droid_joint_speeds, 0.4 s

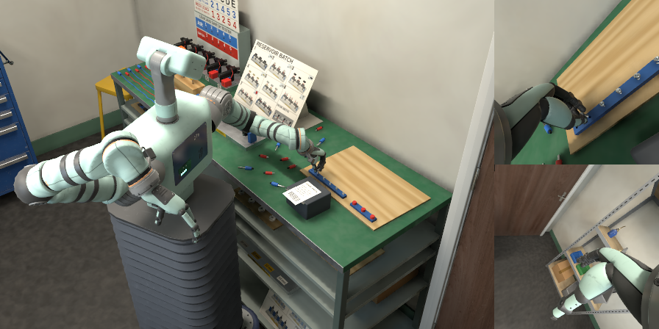R joints 44 126 -10 98 150 -94 42, 355 -433 504, 0 0 -100, 100 0 0, 81, tips 13 -10 103, 18 89 104, 3 90 105. L joints -5 48 -2 127 59 -132 132, 332 439 46, 0 0 -100, -39 -92 0, 2, tips 12 -32 105, 20 -48 105, 5 -47 105. Torso joints 310. Base. Camera 901 -1059 1284, -40 69 -60, 88 48 -4

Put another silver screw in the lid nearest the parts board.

[-0.01, 0.01, 0.01, -0.01, 0.01, -0.01, 0.00, 0.00, 0.000, 0.000, 0.000, 0.000, 0.000, 0.000, 0.000, 0.000, 0.000, -0.17, 0.16, 0.62, 0.31, 0.79, -0.52, 0.14, 1.00, 0.000, 0.000, 0.000, 0.000, 0.000, 0.000, 0.000, 0.000, 0.000, -0.003, 0.000, 0.000, 0.000]
